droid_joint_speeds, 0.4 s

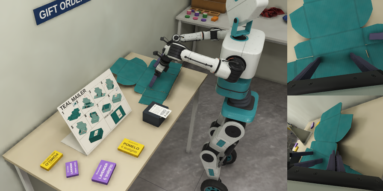R joints 59 41 -67 72 -71 46 3, 622 -124 31, 34 72 -60, 24 -69 -68, 3. L joints 104 9 -126 86 -96 52 -99, 560 39 18, 36 -1 -93, -2 -100 0, 128. Torso joints 382. Base. Camera -18 1540 1135, 32 -72 -62, -91 -41 0

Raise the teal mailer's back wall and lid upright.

[-0.52, -0.11, 0.68, -0.31, 0.66, 0.34, -1.98, 1.00, 0.00, -0.01, 0.00, 0.00, 0.00, 0.01, 0.01, 0.00, 0.001, 0.000, 0.000, 0.000]
